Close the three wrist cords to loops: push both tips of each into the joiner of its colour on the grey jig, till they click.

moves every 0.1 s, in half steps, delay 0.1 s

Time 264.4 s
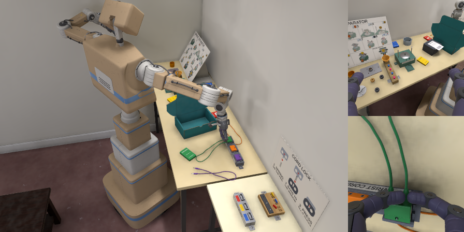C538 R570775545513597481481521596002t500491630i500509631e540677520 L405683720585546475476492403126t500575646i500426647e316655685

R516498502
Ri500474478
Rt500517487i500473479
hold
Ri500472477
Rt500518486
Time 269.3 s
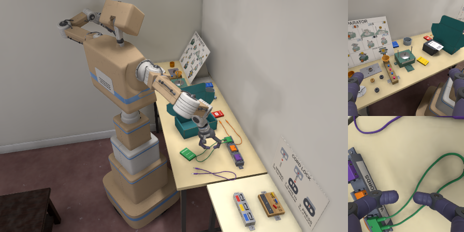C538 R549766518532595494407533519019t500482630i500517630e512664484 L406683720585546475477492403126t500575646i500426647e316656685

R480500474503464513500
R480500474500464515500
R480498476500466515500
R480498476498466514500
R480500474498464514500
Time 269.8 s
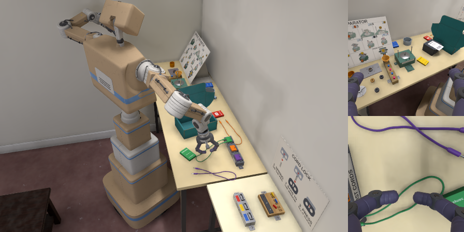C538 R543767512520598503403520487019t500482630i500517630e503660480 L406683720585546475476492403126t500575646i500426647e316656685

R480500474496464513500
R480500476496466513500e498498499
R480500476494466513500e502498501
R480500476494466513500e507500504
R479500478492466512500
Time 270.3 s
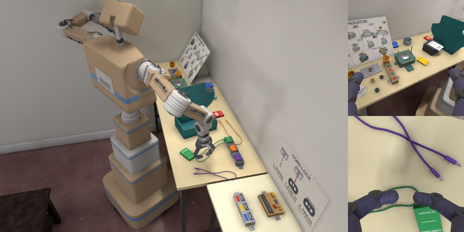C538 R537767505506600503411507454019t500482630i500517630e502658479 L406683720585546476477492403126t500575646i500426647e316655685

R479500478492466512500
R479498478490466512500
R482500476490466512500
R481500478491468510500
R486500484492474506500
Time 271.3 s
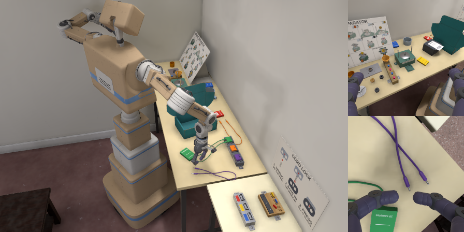C538 R530768496493599492439490422019t500482630i500517630e506656481 L406683720585546476477492403126t500575646i500426647e316656685

R497544497
R497554497
R495552496
R497542497
R497526497
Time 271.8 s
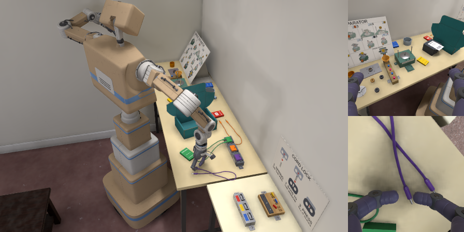C538 R529780496493599492438489422019t500482630i500517630e513661485 L406683720585546476477492403126t500575646i500426647e316656685

R497512497
Rt500500501
hold
hold
Rt500504501i500495500
hold
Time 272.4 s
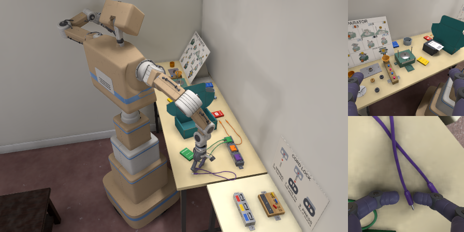C538 R529782496494600492438490422018t500483629i500517630e514663486 L406683720585546475477492403126t500575646i500426647e316656685

hold
Rt500502501i500495500
Ri500495500
Rt500502501i500495500
Rt500498501i500499499
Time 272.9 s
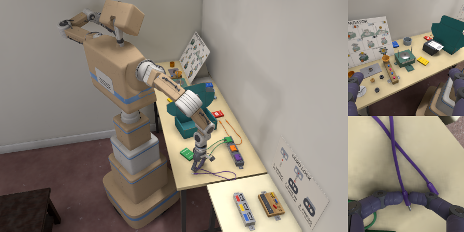C538 R529783496494599492438490422006t500488629i500510631e515663486 L406683720585546476477492403126t500575646i500426647e316656685

Rt500501500i500496497
R498490499t500502500i500495497
R500470500
R507450506501506498500t500503499e468482481
R511438513502514492500t500504498i500495498e455478475
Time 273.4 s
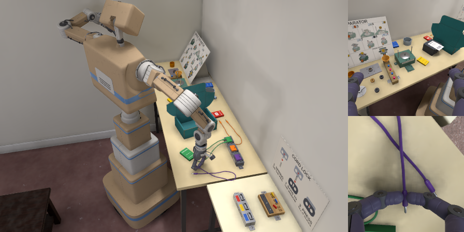C538 R529779496494599492438490422003t500488629i500508629e513661485 L406683720585546476477492403126t500575646i500426647e316656685

R514440516501524488500
R518454517502530486500t500505497i500493497
R518466516502532484500i500492496
R518472516500532484500t500506497
R518476517500532485500t500507496i500491495
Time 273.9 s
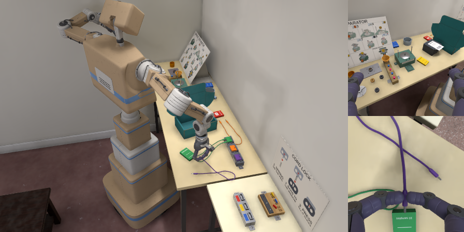C538 R534766500505600494420500440002t500489629i500508630e503656480 L406683720585546476477492403126t500575646i500426647e316655685

R518478516500532485500i500490495
R521480514499534487500t500508495i500489494
R520484512500534492500
R522488510502536494500t500509495i500487493
R523492508503536497500
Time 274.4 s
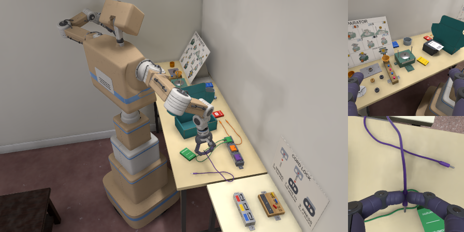C538 R540761504513599491405510469002t500490629i500508630e503656480 L406683720585546476477492403126t500575646i500426647e316655685

R521494506505536497500t500509494i500486491e515514506
R522496504505536497500e508512502
R522496504505534497500t500510493i500484490
R521496506505534497500
R522496504505536497500t500511492i500483489
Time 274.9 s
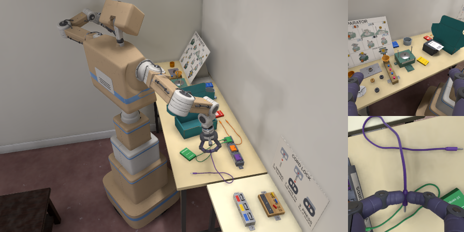C538 R546760506512599491401513503002t500490630i500508631e507659481 L406683720585546476477492403126t500575646i500426647e316656685

R522498504507536498500
R520498503505534497500t500512491i500482488
R522496504505536497500t500513491i500481487
R522496504505536497500
R522498502503536497500t500514490i500480486
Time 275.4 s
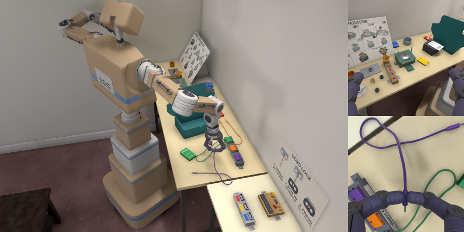C538 R552759507511599492408514537002t500490630i500508631e510660483 L406683720585546476477492403126t500575646i500426647e316656685

R523500500503534497500t500514489i500479485
R523504498504536499500
R522506496504534501500i500478484
R523506492503536503500t500515488i500477483
R523508492505536504500
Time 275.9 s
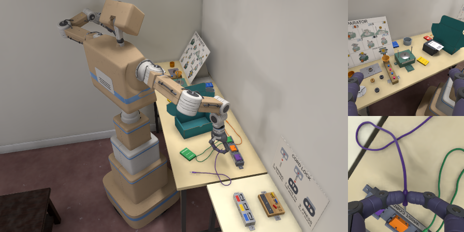C538 R559761507509599492426512566002t500490630i500508631e515662486 L406683720585546476477492403126t500575646i500426647e316656685

R522510489505534504500t500516487i500476482
R522510489505534504500
R524510490505536504500t500517486i500475480
R524508490505536504500
R524510490506536502500t500517486i500474479
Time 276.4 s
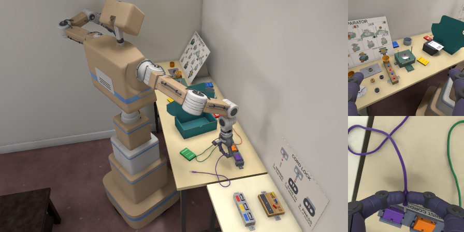C538 R565764505502600495452506588001t500490629i500508631e521665491 L406683720585546476477492403126t500575646i500426647e316656685

R523516492506534502500
R525526491506532502500t500518485i500473478
R521534493504524501500i500472477
R515538498502512499500
R508530500t500519484i500471476
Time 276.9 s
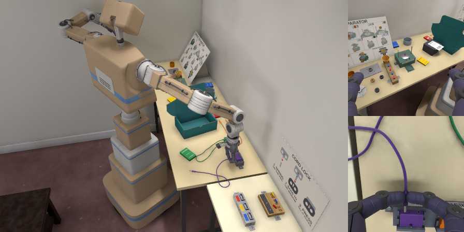C538 R572772503499600500478500598001t500490629i500508631e527670497 L406683720585546476477492403126t500575646i500426647e316656685

R500512500500500500500
R498500499
hold
hold
R498496499
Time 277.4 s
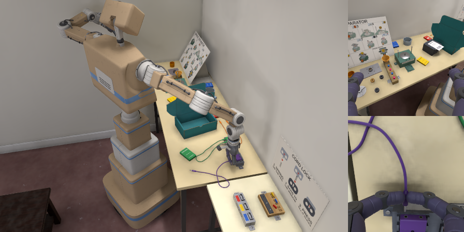C538 R573775503500600500479500598001t500491629i500508631e529672500 L406683720585546476477492403126t500575646i500426647e316656685

hold
hold
hold
hold
R501496502
R505496504
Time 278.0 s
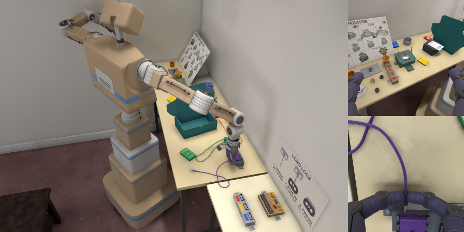C538 R573775503500600500479500598001t500491629i500508631e529672500 L406683720585546476477492403126t500575646i500426647e316656685

R507496504
R508496502
R508496502
R508498502
R510498501
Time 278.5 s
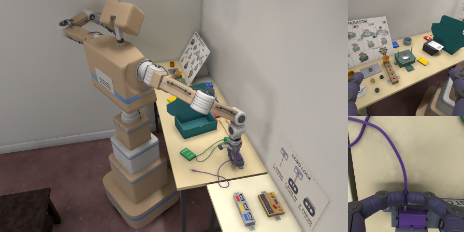C538 R575774504500600500479500598001t500491629i500508631e531673502 L406683720585546476477492403126t500575646i500426647e316656685

R512498501
R512496501
R510496503
hold
hold
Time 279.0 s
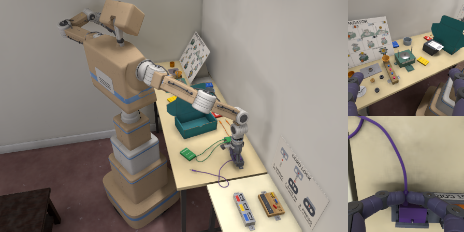C538 R578774505499600500478500598001t500491629i500508631e533674505 L406683720585546476477492403126t500575646i500426647e316656685

R504498501
R506498500
R512496501
R515498504
R517498505
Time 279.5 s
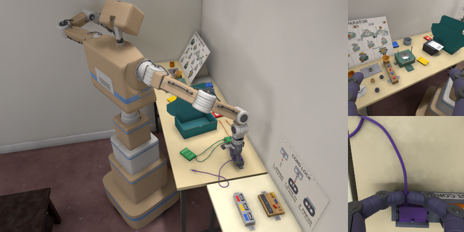C538 R578774505499600500479500598001t500491629i500508631e533675506 L405683720585546475476492403126t500575646i500426647e316656685

Rt500518486i500471474
R510498503
R504498501
R498498499
R496498499
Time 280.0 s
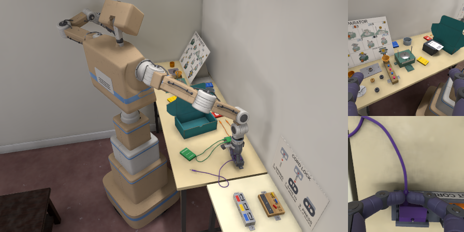C538 R578774505500600500478500598000t500491629i500508631e533675505 L405683720585546476477492403126t500575646i500426647e316656685

hold
hold
R496496499
hold
hold
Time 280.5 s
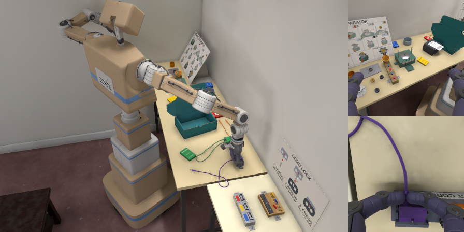C538 R578774505500600500478500598000t500491629i500508631e533674504 L406683720585546476477492403126t500575646i500426647e316656685

R498498499
hold
Rt500510493i500483488
Rt500501500i500499500
Rt500498500i500502500
Rt500496500i500504500
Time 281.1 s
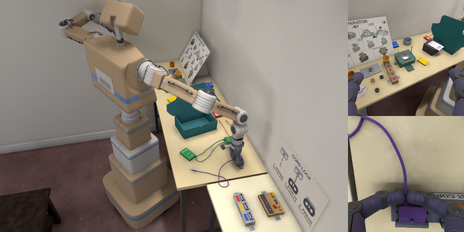C538 R578774505500600500479500598002t500490630i500508631e532674504 L406683720585546476477492403126t500575646i500426647e316656685

Rt500491499i500510499
Rt500493500i500508500
Rt500497500i500505500
hold
R498480499
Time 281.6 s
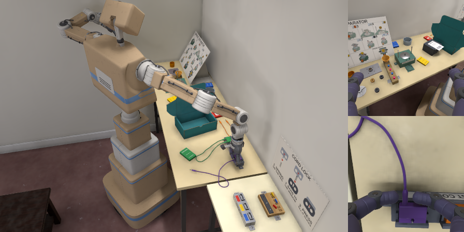C538 R578774505500600500479500598018t500482630i500517631e532674504 L406683720585546476477492403126t500575646i500426647e316656685

R498452499
R502440494499490498500
R506444487497476495500
R504460487495468495500
R495480488495464495500
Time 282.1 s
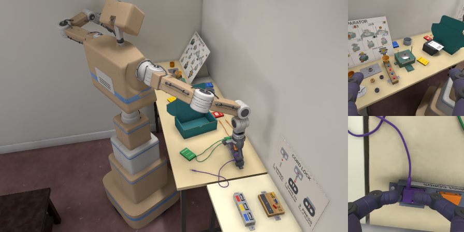C538 R579763503503600499467502594018t500483630i500517631e530669500 L406683720585546476477492403126t500575646i500426647e316656685

R484492489496462499500
R475496491498464501500
R471500492497464503500
R467502493497462503500
R466502495497464503500
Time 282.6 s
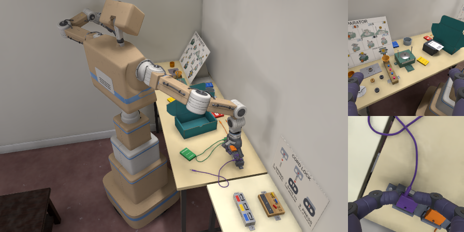C538 R574762501504600496436505577018t500483630i500517631e525667495 L406683720585546476477492403126t500575646i500426647e316656685

R466502495495464503500
R466502495495464503500
R467502493496464501500e478498481
R466502495496464501500e476500481 Le499506502
R466502495495464503500
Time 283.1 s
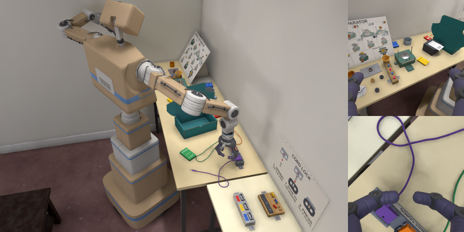C538 R565763499504600492414507550018t500483630i500517631e520665490 L406683720585546475477492403126t500575646i500426647e316656685

R466502495495462503500
R465504492496462501500
R467502493496464499500
R466502495496464501500
R466502495496464501500
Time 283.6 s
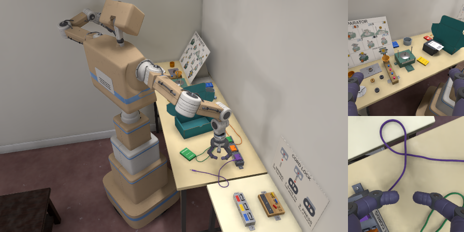C538 R556764498506599489402508516018t500483630i500517631e514663485 L406683720585546476477492403126t500575646i500426647e316656685

R465502492494464498500
R464502494494464498500e473494484
R466502495496464499500
R467504493496462499500
R467504493496464499500
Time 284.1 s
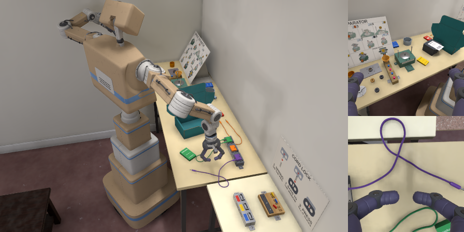C538 R547765496511599487402509481018t500483630i500517631e507661481 L406683720585546476477492403126t500575646i500426647e316656685

R464504494498464499500
R462504494499464502500
R463506492502464507500
R461510491503466511500e479496492
R460508493505464512500
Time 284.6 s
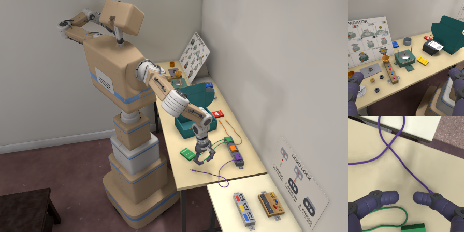C538 R537768494512599491415506448018t500483630i500517631e500657479 L406683720585546476477492403126t500575646i500426647e316656685

R465504492507466512500
R465500492507466512500
R467496493505464512500
R472496496504470509500
R476496495504476507500
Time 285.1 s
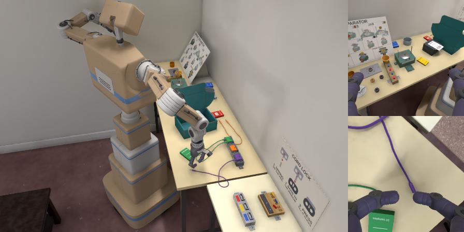C538 R527768493503600498436500423018t500483630i500517631e496655477 L406683720585546476477492403126t500575646i500426647e316656685

R487496496503484505500
R494496498501492502500
hold
hold
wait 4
R500500500
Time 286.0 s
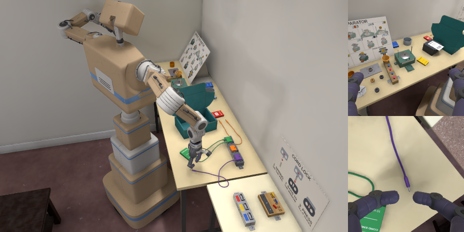C538 R524768492500600500444500417018t500483630i500517631e496653477 L406683720585546476477492403126t500575646i500426647e316656685

hold
hold
hold
R500520500500504500500
R499544502500508500500e518530501
R499554502500508500500
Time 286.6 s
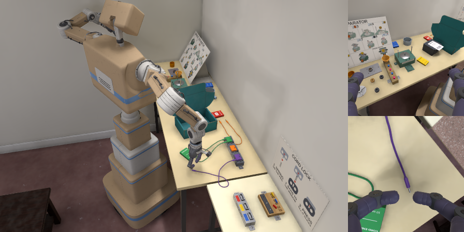C538 R524770492500600500443500418018t500483630i500517631e497654478 L405683720585546476477492403126t500575646i500426647e316656685

R500552500500506500500
R498542499500504500500
R499526502
R499512502
Rt500500501
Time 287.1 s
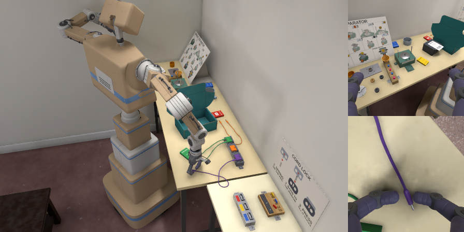C538 R524783493500600500439500421018t500483629i500517630e505662480 L406683720585546476476492403126t500575646i500426647e316656685

hold
hold
Rt500504501i500496501
hold
Ri500496501
Rt500503501i500496501
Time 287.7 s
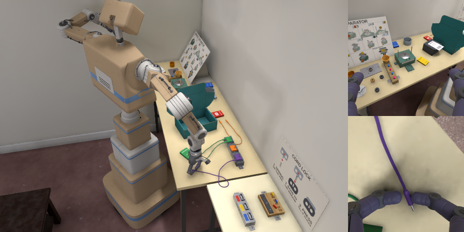C538 R524783493500600500439500421011t500487629i500514630e505662480 L405683720585546476477492403126t500575646i500426647e316656685

Ri500496501
Rt500503501i500496501
Rt500500501i500499501
Rt500505496i500490494
Rt500512491i500479485
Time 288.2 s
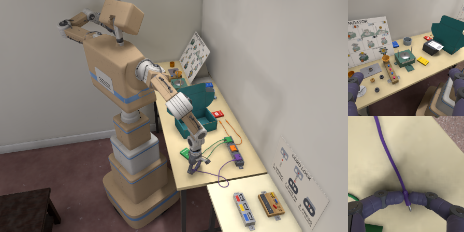C538 R524783493500600500439500421005t500489630i500511630e505662480 L405683720585546476477492403126t500575646i500426647e316656685

Rt500517487i500474479
R500490500t500515489i500476481
R500470500t500517489i500474481
R501452504501506498500i500474480
R504442516500516494500t500517488
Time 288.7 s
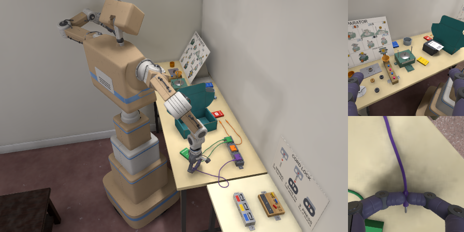C538 R525779493500600500439500421001t500491628i500508629e503660479 L406683720585546476477492403126t500575646i500426647e316656685

R508448525498524491500
R510464530497530489500i500473478e479492494
R512480532497534489500e492504498
R513484535497536489500e504508501
R514486533496534491500e513510504
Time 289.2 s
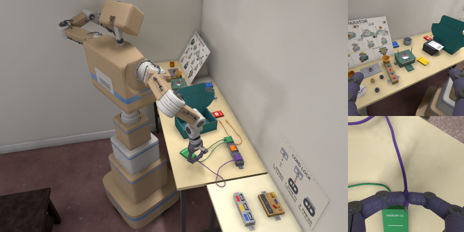C538 R527769500509600497420506440001t500491628i500508629e496656477 L406683720585546476477492403126t500575646i500426647e316656685

R514488531496534491500 Le501492498
R515490527498534493500
R518490524500534494500
R522492519501536496500
R525494513502536499500
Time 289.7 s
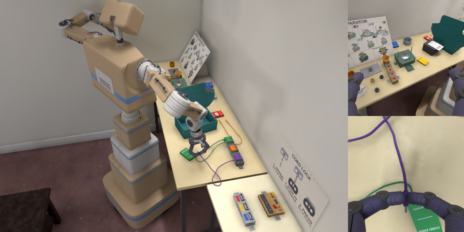C538 R532766508514599491406511469001t500491628i500508629e502659479 L406683720585546475476492403126t500575646i500426647e316655685

R526494511504536499500
R526496511507536498500
R527496508507534498500
R526496509507534498500
R526494509505536497500
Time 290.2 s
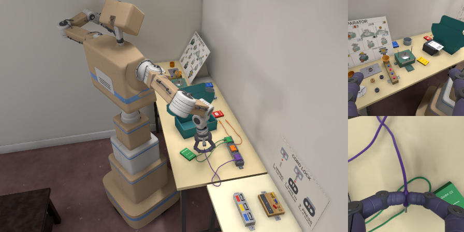C538 R539765511513599492401513503001t500491628i500508629e508661482 L406683720585546476477492403126t500575646i500426647e316655685

R527494508505536497500
R527496508505534497500
R527496508505534495500e513512506
R527496508504534495500e509514507
R526498503503536497500e516510511
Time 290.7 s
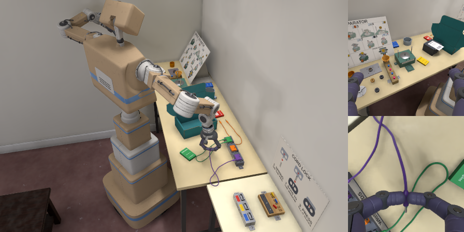C538 R547764514513599492408515536001t500491628i500508629e512663484 L406683720585546476477492403126t500575646i500426647e316655685

R527498501503536497500
R528498497501536496500
R528500495501536498500
R529500494501534498500
R527502491501534498500
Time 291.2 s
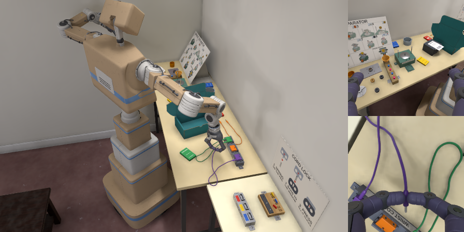C538 R555765514512599490426516565001t500491628i500508629e517665487 L406683720585546476477492403126t500575646i500426647e316655685

R528502489498536499500
R528500489498536499500
R527500491498536499500
R527502491500534500500
R528502489499536498500
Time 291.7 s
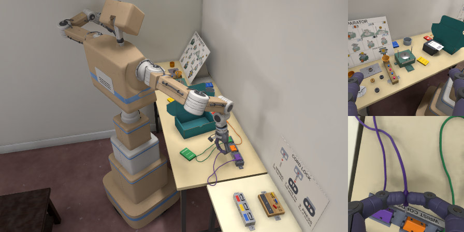C538 R563766511508599485453517586001t500491628i500508629e523667493 L406683720585546476477492403126t500575646i500426647e316655685

R530508490499536498500
R529520492498532499500
R524530494500524500500
R517536499500512500500
R509528498
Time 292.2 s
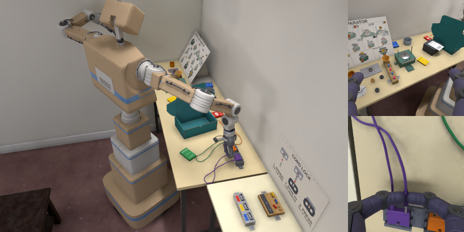C538 R571772509503599483479517596001t500491628i500508629e530670500 L406683720585546476477492403126t500575646i500426647e316655685

R502512499
hold
hold
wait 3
R498496499
hold
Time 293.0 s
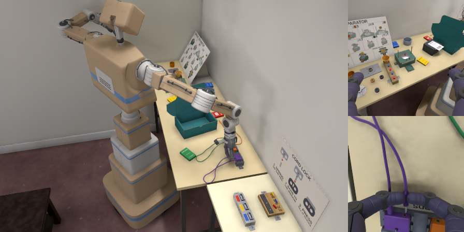C538 R572775509504598483479518596001t500491628i500508629e532672503 L406683720585546476477492403126t500575646i500426647e316655685

hold
hold
R500498500499506502500
R504500501499510502500
R506500500
R508498500
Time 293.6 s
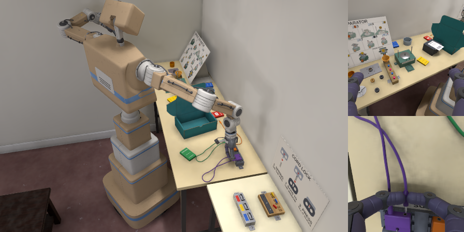C538 R572775509502598483483518597001t500491628i500508629e532672504 L406683720585546476477492403126t500575646i500426647e316655685

R508498500
R508498500
R510498503
R512496503
R512496503
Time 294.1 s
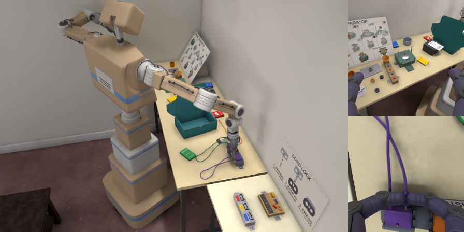C538 R575775510502598482483518597001t500491628i500508629e534673507 L406683720585546476477492403126t500575646i500426647e316655685

R510498503500500500500
R508498502
hold
hold
hold
R506498502
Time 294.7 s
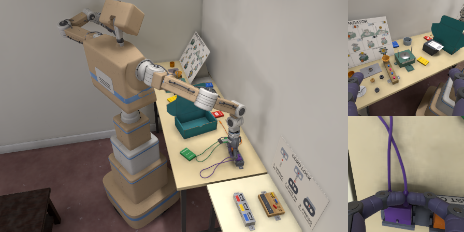C538 R576775510501598482483518597001t500491628i500508629e535674508 L406683720585546476477492403126t500575646i500426647e316655685

R508498502t500517489i500473477
R512498503
R515498504
R515498504
R515498504
